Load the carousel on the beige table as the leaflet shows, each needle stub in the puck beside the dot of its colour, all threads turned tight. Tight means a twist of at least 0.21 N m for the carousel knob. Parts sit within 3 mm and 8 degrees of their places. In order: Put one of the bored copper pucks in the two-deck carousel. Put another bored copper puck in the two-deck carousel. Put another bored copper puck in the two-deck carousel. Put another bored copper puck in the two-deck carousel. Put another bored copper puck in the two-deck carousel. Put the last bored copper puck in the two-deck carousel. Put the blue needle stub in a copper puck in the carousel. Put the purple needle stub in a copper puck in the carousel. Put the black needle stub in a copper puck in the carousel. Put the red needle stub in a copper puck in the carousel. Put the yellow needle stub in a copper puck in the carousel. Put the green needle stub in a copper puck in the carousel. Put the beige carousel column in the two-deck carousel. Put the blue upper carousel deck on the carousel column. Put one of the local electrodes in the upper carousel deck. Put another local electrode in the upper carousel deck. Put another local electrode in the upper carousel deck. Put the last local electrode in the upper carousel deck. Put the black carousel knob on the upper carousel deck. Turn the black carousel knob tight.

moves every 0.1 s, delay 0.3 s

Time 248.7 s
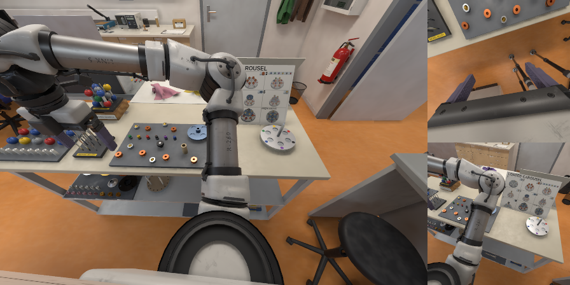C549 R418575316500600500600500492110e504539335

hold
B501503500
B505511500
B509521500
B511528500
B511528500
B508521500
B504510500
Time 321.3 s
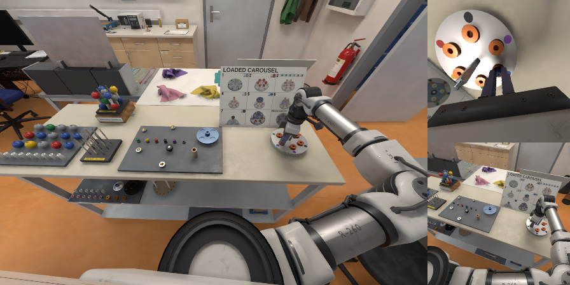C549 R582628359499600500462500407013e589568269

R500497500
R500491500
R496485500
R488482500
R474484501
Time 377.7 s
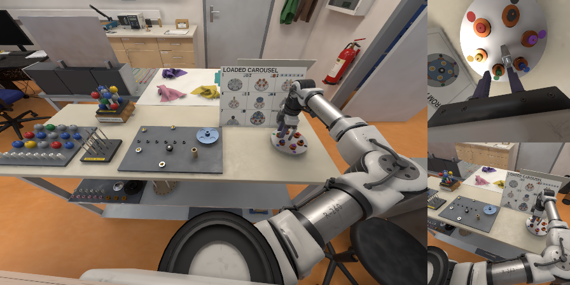C549 R582625371500600501488501401036e585568281

R455487488
R448491486e501495495
R445494484
R443496484
R443496484
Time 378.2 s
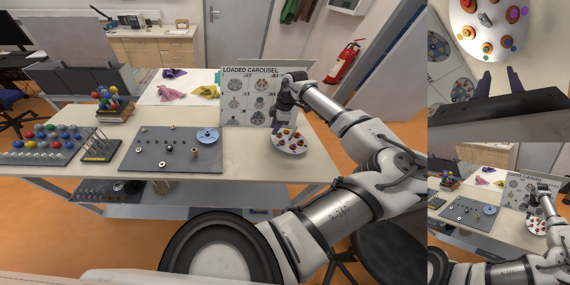C549 R562618366500600501488501401036e585563278

R442496484
R443496484
R443497484
R443497485
R443497485
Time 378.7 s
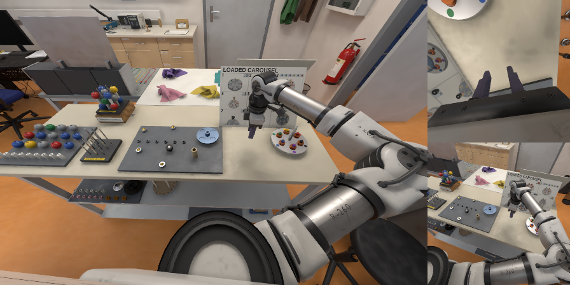C549 R536617358500600500488500401036e583559281

R443497484
R443497484
R443497484
R444499484
R446502484
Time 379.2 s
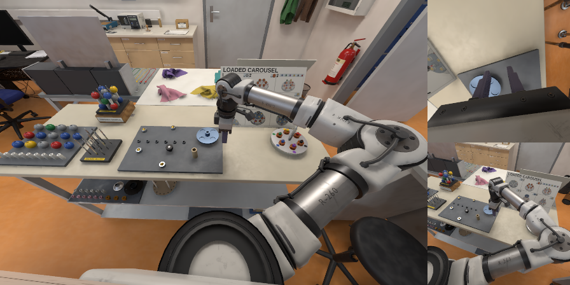C549 R507615350500600500488500401036e576555292

R454506487
R464509490
R479511494
R491511498
R498508500
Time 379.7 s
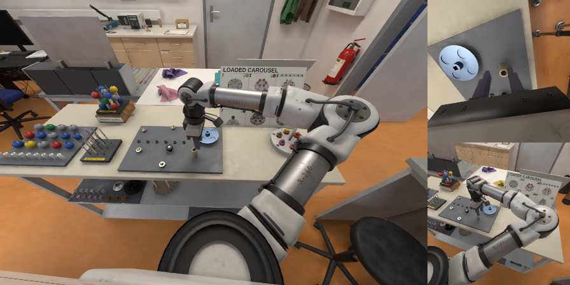C549 R482617342501600500488500401036e564552305

R500503500
hold
hold
R500500500500499500500
R500501500
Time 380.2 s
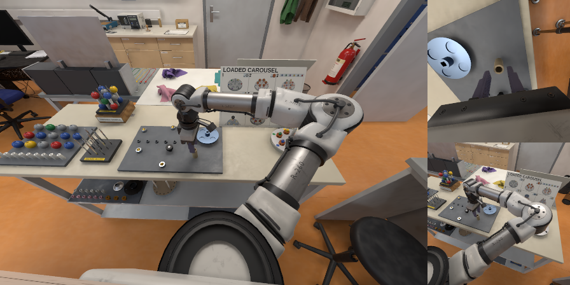C549 R480620342500600500488500401036e563553307

R500506500
R500511500
R500515500
R500515500
R500512500
R500508500
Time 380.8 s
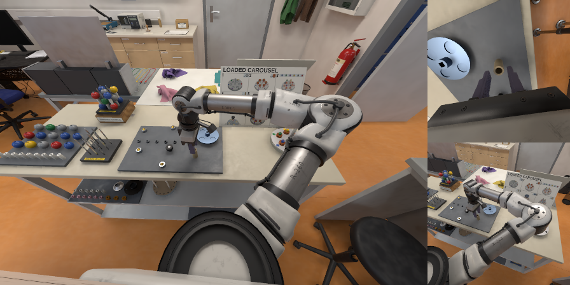C549 R480623342500600500489500401036e563555308

hold
R500502500
hold
hold
R500500500500500500464
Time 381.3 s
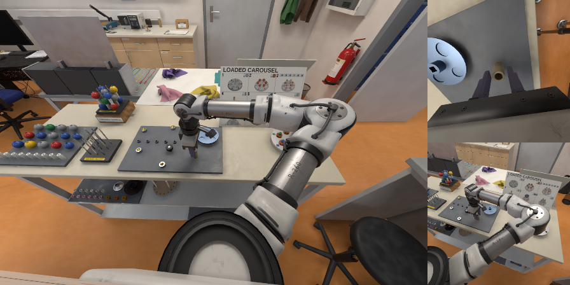C549 R480628342500600499489499401036e563557308

hold
hold
hold
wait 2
R500499500
R500493500
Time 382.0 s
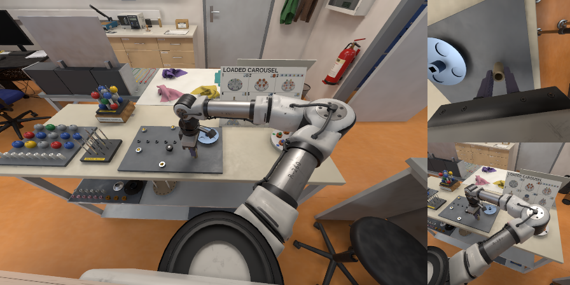C549 R480628342500600499489499401023e563557308

R502487500
R508479502
R517474504
R532474507
R545477509
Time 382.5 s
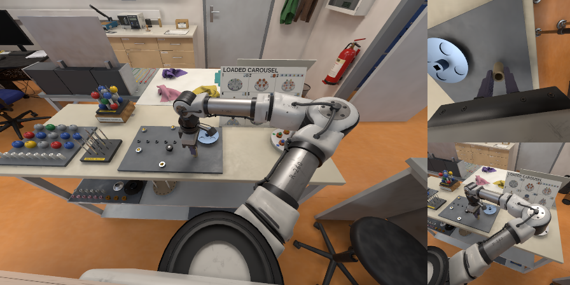C549 R481623342500600500489500401023e564555307

R553481510
R555484511
R555487511
R556488511
R556489511
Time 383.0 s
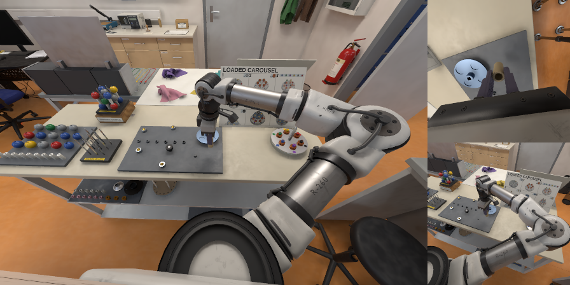C549 R503612346500600500489500401023e575553292

R556490511
R556490511
R556489511
R556489511
R555489511
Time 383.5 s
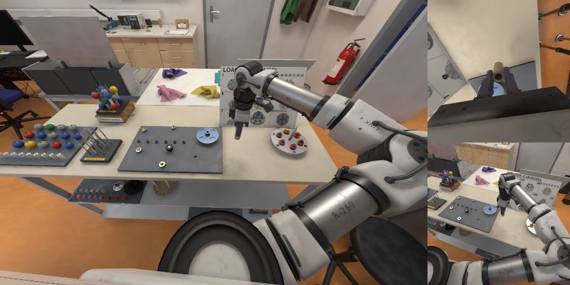C549 R534605353499600500489500401023e583554278

R555489511
R556489511
R556490511
R555491511
R555492511
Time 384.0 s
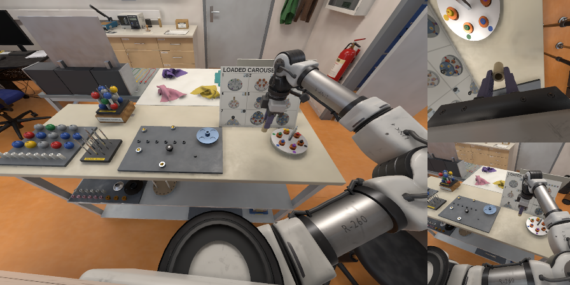C549 R560600358499600500489500401023e585555272

R553494510
R546499509
R536504508
R522508505
R509509503
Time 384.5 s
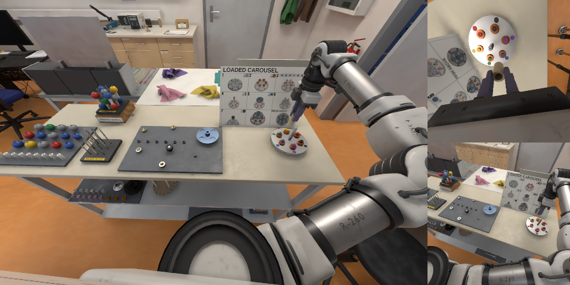C549 R589596364499600500489500401023e585556275

R502507501
hold
R500500500
hold
hold
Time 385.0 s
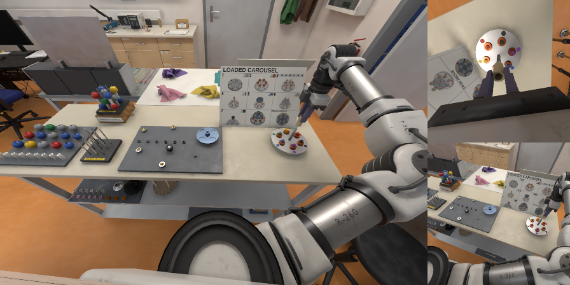C549 R593600365500600500489500401023e585558276

hold
R500506500
R500511500
R500514500
R499512500
R499510500
R500509500
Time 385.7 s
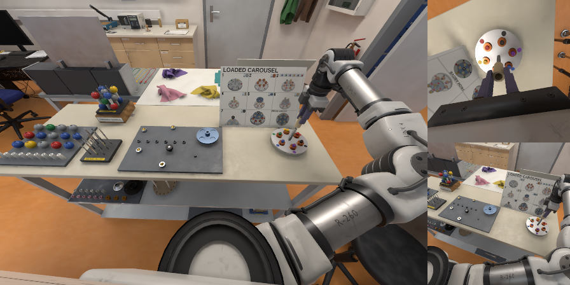C549 R593603365500600501489501401023e585560276

R501512500
R500516500
R500521500
R500524500
R500525500
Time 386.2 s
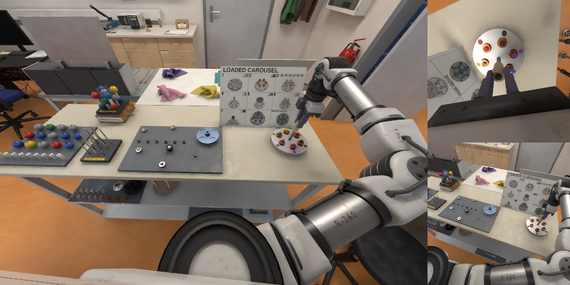C549 R593610365500600500489500401023e586563276

R500524500
R500520500
R500514499
R500509499
R500506500
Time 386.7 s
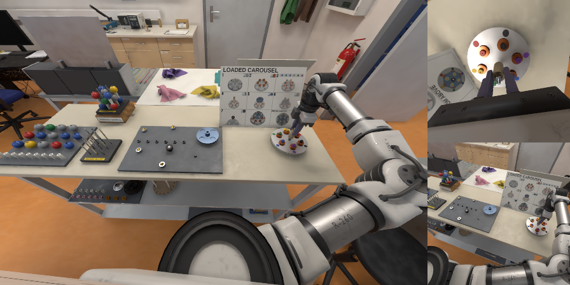C549 R593621365500600500489500401023e587568275

hold
hold
hold
R500500500500500500514
hold
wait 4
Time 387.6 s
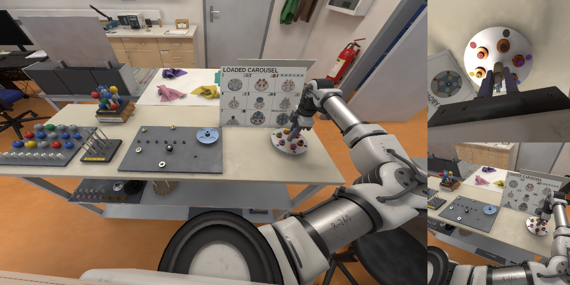C549 R593624365500600500489500401023e588570275

R500497500
R500491500
R500480500
R500469500
R498465500
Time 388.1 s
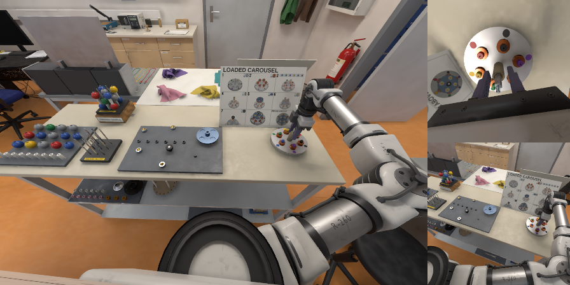C549 R593622365500600500489500401037e588569275

R495468500
R485478501
R471487503
R457495504
R447500504
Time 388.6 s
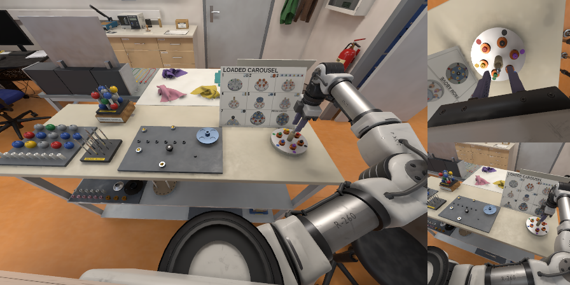C549 R592608365500600501489501401037e586562275

R443503504
R442505504
R443506504
R442507505500500501500
R443507505
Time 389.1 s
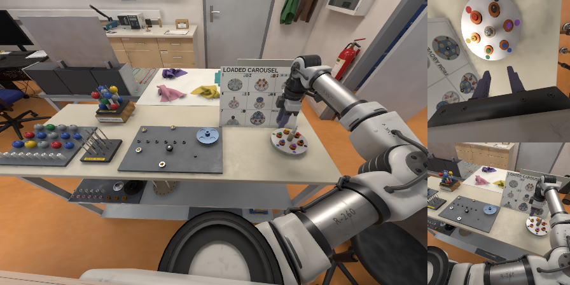C549 R565607367500600500489500401037e584560279

R442507504
R442506504
R442506504
R443507504
R443508504
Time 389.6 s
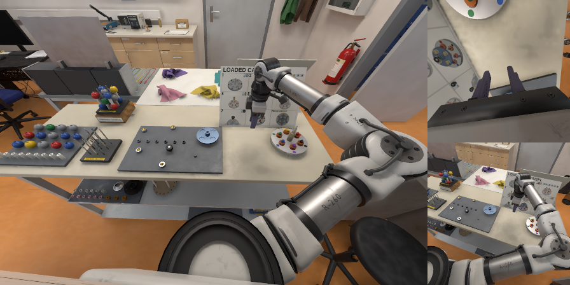C549 R535611369500600500488500401037e579559290

R443509504
R443510504
R449512504
R458515503
R472515502
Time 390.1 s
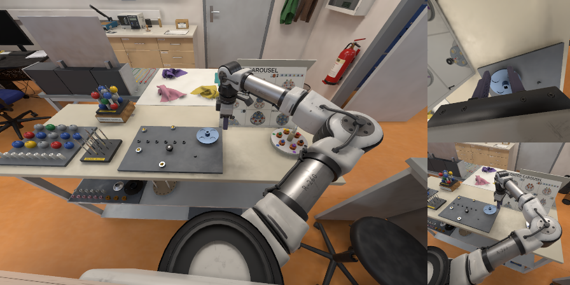C549 R506615371500600500488500401037e567559305

R486514501
R496510501
R500505500
hold
hold
